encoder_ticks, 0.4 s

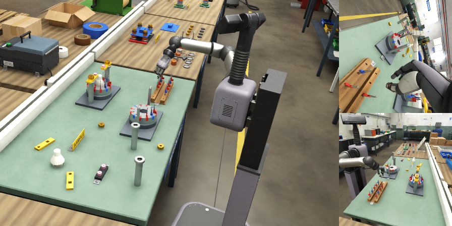R joints 110 71 77 97 -52 -68 -74, 490 -219 134, 25 2 -97, 1 100 2, 5, tips 13 26 105, 13 52 105, 6 37 62, -9 34 55. Torso joints 721. Base. Camera -157 1504 1000, 27 -82 -51, -92 -37 11
3298,2858,2922,3147,1453,1276,1203,5,13,26,105,13,52,105,6,37,62,-9,34,55,721,0,0,2048

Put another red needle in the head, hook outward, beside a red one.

3222,2809,2898,2999,1510,1223,958,5,13,26,105,12,53,105,6,37,61,-9,34,55,721,0,0,2048
